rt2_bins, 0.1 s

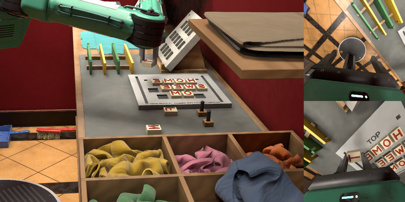R 560 -267 98, 1 0 -100, 46 -89 0, 41. L 359 83 284, 0 0 -100, 17 -99 0, 110. Base. Camera -531 -1686 636, 58 73 -37, 80 -60 4

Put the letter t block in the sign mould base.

0 121 116 128 127 129 102 183 128 128 128 128 128 128 0 128 128 128
